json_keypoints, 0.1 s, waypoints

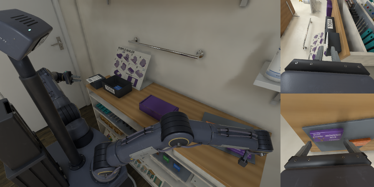R 562 -602 821, 57 9 -82, -16 99 0, 110. L 315 587 862, 59 -80 -7, -4 6 -100, 25. Base. Camera -60 -539 1433, 58 58 -58, 69 -72 -3
{"right": {"points": [494.3, -612.6, 919.3, 572.4, -666.2, 821.2, 552.2, -538.0, 820.9]}, "left": {"points": [244.0, 683.3, 870.7, 314.1, 588.3, 839.7, 315.8, 585.5, 884.7]}, "base": [0.0, 0.0, 0.000]}

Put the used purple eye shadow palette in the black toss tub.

{"right": {"points": [493.9, -611.7, 907.7, 572.0, -665.2, 809.6, 551.8, -537.0, 809.4]}, "left": {"points": [243.6, 683.7, 870.4, 313.6, 588.6, 839.4, 315.4, 586.0, 884.4]}, "base": [0.2, 0.8, 0.000]}
